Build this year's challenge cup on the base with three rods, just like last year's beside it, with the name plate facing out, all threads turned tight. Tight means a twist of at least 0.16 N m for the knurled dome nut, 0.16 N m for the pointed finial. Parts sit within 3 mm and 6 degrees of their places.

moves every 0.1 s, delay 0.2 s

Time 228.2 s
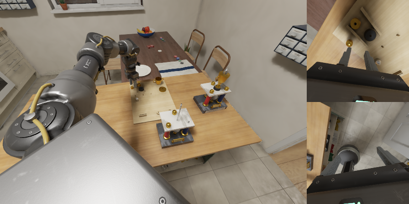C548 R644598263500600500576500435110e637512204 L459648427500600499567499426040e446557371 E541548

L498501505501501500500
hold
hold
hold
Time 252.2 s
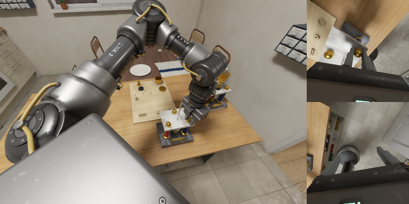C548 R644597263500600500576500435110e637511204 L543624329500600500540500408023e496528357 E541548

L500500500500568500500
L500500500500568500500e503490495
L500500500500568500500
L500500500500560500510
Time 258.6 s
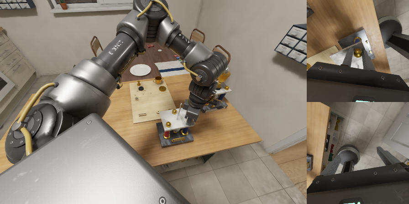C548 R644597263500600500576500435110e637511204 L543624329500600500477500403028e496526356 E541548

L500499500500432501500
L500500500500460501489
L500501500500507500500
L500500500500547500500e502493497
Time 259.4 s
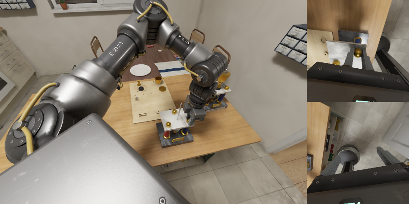C548 R644598263500600500576500435110e637512204 L543624329500600500474500403023e497526357 E541548

L500500500500568500500
L499500500500550500510
L500500500500517500505
L500500500500491500500
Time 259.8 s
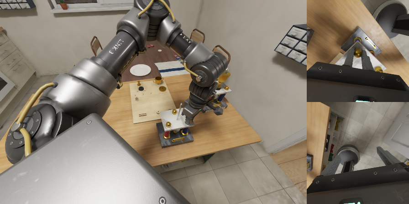C548 R644598263500600500576500435110e637512204 L543624329500600500416500445023e497523355 E541548

L500500500500479500500
L499500500500477500500
L500500500500477500500
L500500500500469500500e500501500
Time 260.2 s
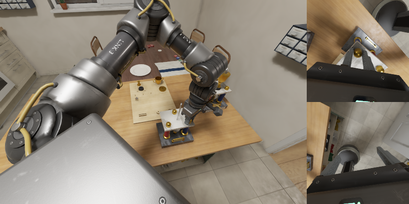C548 R644598263500600500576500435110e637512204 L543624329500600500428500431028e497524356 E541548

L500500500500453500500
L499499500500440500500
L500500500500434500500
L500500500500432500500e499507503
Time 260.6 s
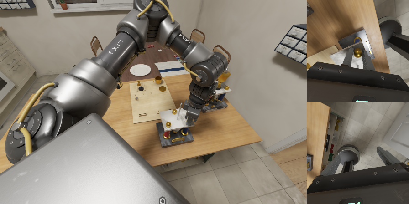C548 R644597263500600500576500435110e637512204 L543624329500600500477500403028e496526357 E541548

L500500500500432500500
L500500500500459500485
L500500499500507500500
L500500500500547500500
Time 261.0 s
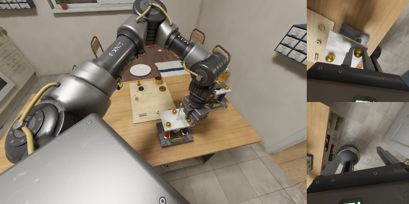C548 R644597263500600500576500435110e637512204 L543624329500600500554500416028e496529358 E541548

L500500500500564500500e503490495
L500499500500567500500
L500499500500568500500
L500499500500568500500
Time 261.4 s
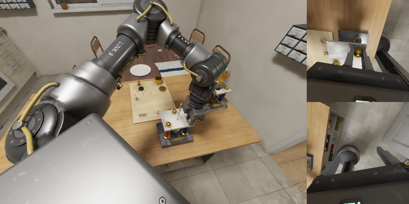C548 R644597263500600500576500435110e637512204 L543624329500600500475500403022e497526357 E541548

L500499500500568500500
L500499500500541500510
L500499500500494500505e500498499
L500499500500453500500
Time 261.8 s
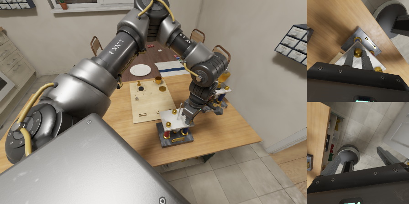C548 R644597263500600500576500435110e637512204 L543624329500600500418500442022e497524355 E541548

L499500500500435500500
L499500500500432500500
L499500500500433500500e499508503
L500500500500433500500
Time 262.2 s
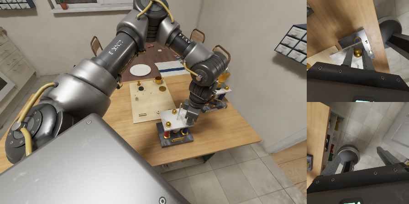C548 R644597263500600500576500435110e637511204 L543624329500600500488500401027e496526357 E541548

L500500500500433500500
L500500500500446500500
L500500500500470500500e500500500
L500500500500490500500
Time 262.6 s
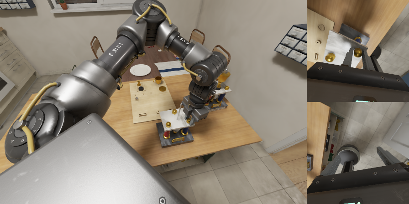C548 R644597263500600500576500435110e637512204 L543624329500600500562500422027e495529358 E541548

hold
hold
L500500500500525500485
L500500500500550500500
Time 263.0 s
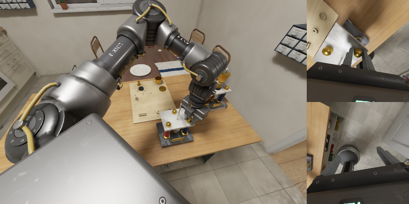C548 R644597263500600500576500435110e637512204 L543624329500600500565500424027e496528358 E541548

L500500500500566500500
L500500500500568500500
L500500500500568500500e503490495
L500500500500568500500
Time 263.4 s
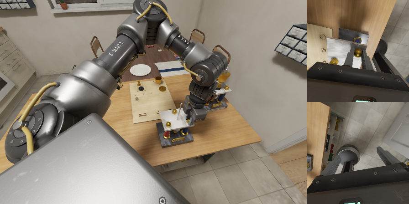C548 R644597263500600500576500435110e637512204 L543624329500600500485500401022e496527357 E541548

L500500500500567500500
L500500500500559500510
L500500500500518500505
L500500500500474500500e499501501
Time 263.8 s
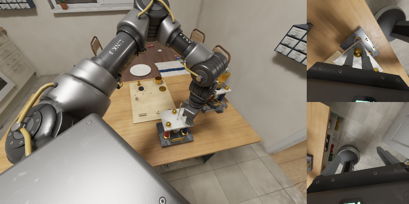C548 R644597263500600500576500435110e637512204 L543624329500600500422499438022e497524355 E541548

L500500500500457500500
L500500500500466500500
L499500500500475500500
L499500500500477500500
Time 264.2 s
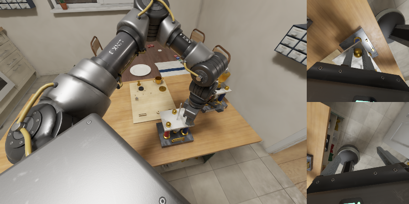C548 R644597263500600500576500435110e637512204 L543624329500600500452499413027e497524356 E541548

L500500500500478500500
L500500499500475500500
L500500500501461500500
L500499500501446500500e499504502
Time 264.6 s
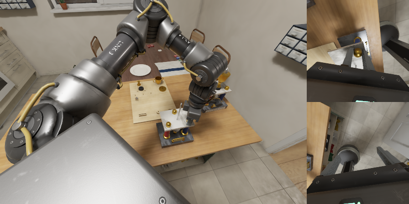C548 R644597263500600500576500435110e637512204 L543624329500600499477499403027e496526357 E541548

L500500500500436500500
L500500500500441500485
L499500500500482500500
L500500500500529500500e501494498
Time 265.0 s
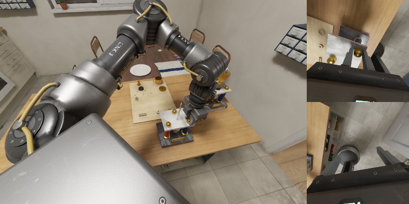C548 R644597263500600500576500435110e637511204 L543624329500600500555500417027e496529358 E541548

L500500500500560500500
L500500500500567500500
L500500500500568500500
L500500500500483500500e500500500
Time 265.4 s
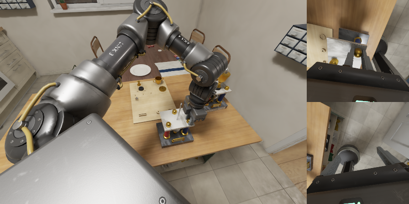C548 R644597263500600500576500435110e637512204 L543624329500600500486500401023e496527357 E541548

hold
hold
hold
hold
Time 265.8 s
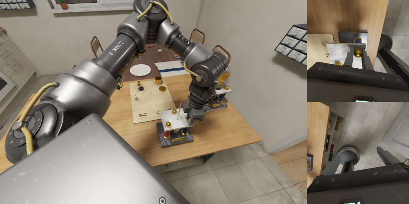C548 R644597263500600500576500435110e637512204 L543624329500600500512500401022e496527357 E541548

L500500500500511500500
L500500500500523500500
L499500500500531500500
L499500500500533500500
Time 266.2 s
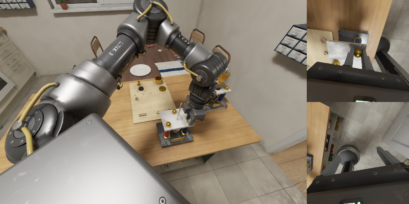C548 R644597263500600500576500435110e637512204 L543624329500600500495500400023e496526357 E541548

L499500500500533500500
L500500500500533500500
L500500500500532500500
L500500500500530500500
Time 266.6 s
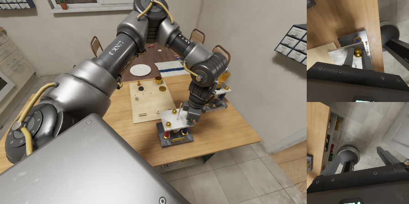C548 R644597263500600500576500435110e637512204 L543624329500600500454500411023e497525356 E541548

L500500500500520500500
L500500500500510500500
hold
hold
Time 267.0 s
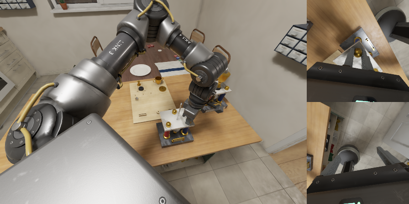C548 R644597263500600500576500435110e637512204 L543624329500600500435500424022e497525356 E541548

L500500500500501500510
hold
hold
hold
L500498500
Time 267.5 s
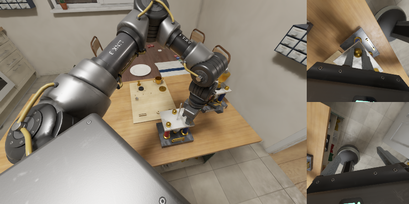C548 R644597263500600500576500435110e637512204 L543624329500600500435500424032e497525356 E541548

L499492500
L499482500
L499468501e490474495
L499458504500499500500
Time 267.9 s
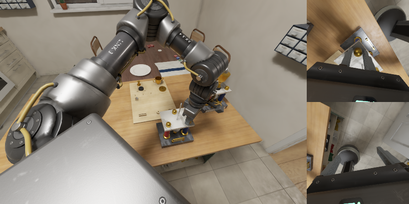C548 R644597263500600500576500435110e637512204 L543620329500600500435500424032e496523355 E541548

L496461514499497499500
L492475527498495498519
L486495546497492497500
L482511559497489496500
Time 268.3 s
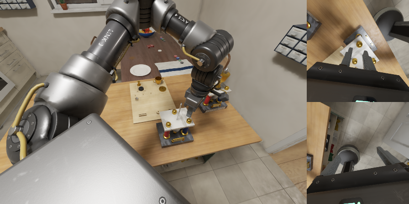C548 R644598263500600500576500435110e637512205 L542608334501600499437500422032e488514356 E541548

L480520566496488495500
L480521566497488495500e460523519
L480520565498488495500e466520514
L481520564498488495500
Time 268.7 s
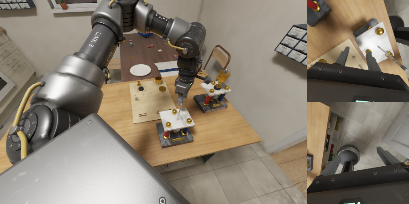C548 R644598263500600500576500435110e637512204 L534614360508599494451499413051e472521363 E541548

L481521565498488494500
L480522566498488494500
L478522565499487494500e478530509
L474522561499487494500
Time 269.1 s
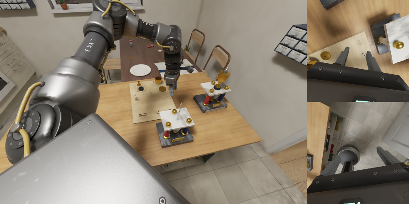C548 R644598263500600500576500435110e637512204 L526622385517598493465499406051e461530368 E541548

L466524553499486493500
L458525546499485492500
L450526539499484492500
L446527536500484492500
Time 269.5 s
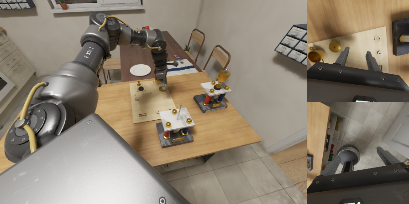C548 R644598263500600500576500435110e636512204 L515631404525597494481499402051e451541370 E541548

L444528534500483492500
L445528533501484492500
L446526532501484492500
L450524530501486493500
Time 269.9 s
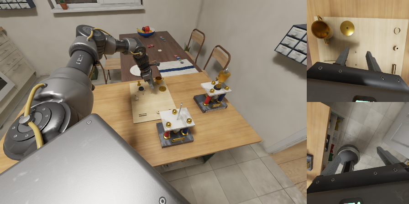C548 R644597263500600500576500435110e637512204 L494641417536593500503499400051e435551369 E541548

L461519523501488494500
L474513516501492496500
L487506508
hold
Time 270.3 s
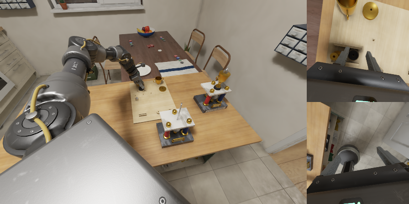C548 R644597263500600500576500435110e637512204 L478649426543590508519499402051e427558367 E541548

hold
hold
hold
L500508500
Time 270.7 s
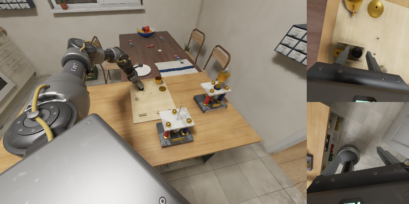C548 R644598263500600500576500435110e637512204 L477650427543590508520500402051e426558367 E541548

L500517500
L501521500
L501517500
L500510500
hold
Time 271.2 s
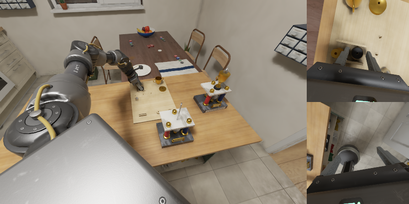C548 R644598263500600500576500435110e637512204 L477656427543590508520500402051e428562367 E541548

hold
L500499500500499500493
hold
L500500500500500500493
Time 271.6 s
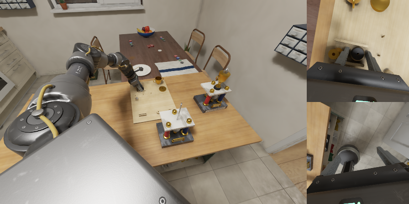C548 R644597263500600500576500435110e637512204 L477657427543590508520500402047e429563367 E541548

L500500500500500500493
L500500499500500500493
hold
L500500500500500500493
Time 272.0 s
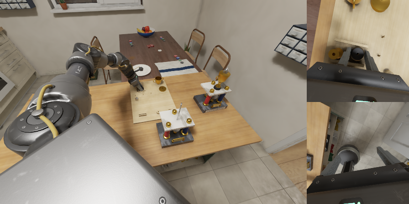C548 R644598263500600500576500435110e637512204 L477657427543590508520499402041e428563367 E541548

L500500500500500500504
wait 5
L501493498500501500500
L504485494500502500500
L510474483500504500500
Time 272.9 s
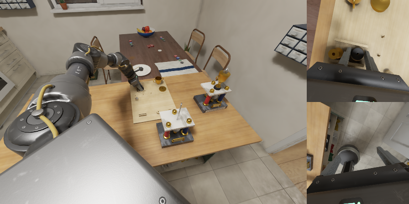C548 R644598263500600500576500435110e637512204 L477657427543590508520499402040e428563367 E541548

L516468471500506500500
L523463459500510500500
L527462451500512500500e480476493
L529463447499513500500e485478494
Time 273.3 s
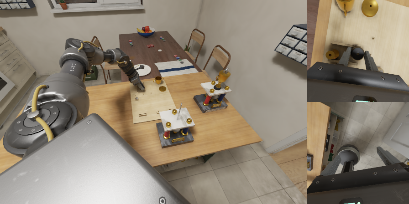C548 R644597263500600500576500435110e637512204 L483645417544590506513500401040e421555365 E541548

L529463446499512500500e489482494
L529463447499513500500e493484496
L529463447499513500500e498484498
L530463447499513500500
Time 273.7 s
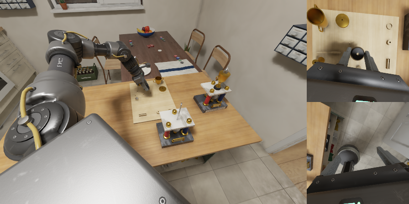C548 R644597263500600500576500435110e636511204 L492632400544590500499500400040e415547363 E541548

L530464446499513500500
L531463446499513500500
L531462446499513500500
L530463446499512500500e520477504
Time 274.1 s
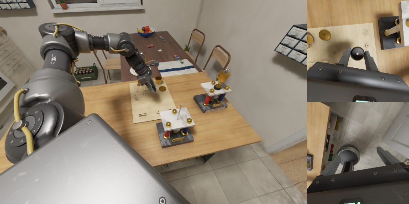C548 R644597263500600500576500435110e637511204 L505617377543590491480500402040e417541363 E541548

L529463446499512500500
L529463447499513500500
L530463447500513500500
L530464447500513500500
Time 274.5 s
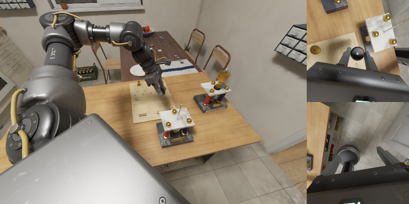C548 R644598263500600500576500435110e637512204 L516603357541590484464500407040e426533365 E541548

L529465448499512500500e537471499
L526473454499511500500e534474498
L520484463499509500500e529481498
L513496476
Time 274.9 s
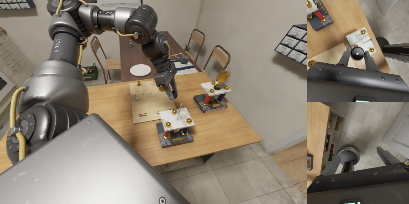C548 R644598263500600500576500435110e637512204 L526591340538590479451500413040e439522365 E541548

L506504489500503500500
hold
L500503499
hold
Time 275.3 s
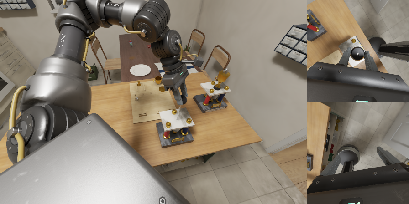C548 R644598263500600500576500435110e637512204 L530590331536590476445500417040e445520365 E541548

hold
L500499500
hold
hold
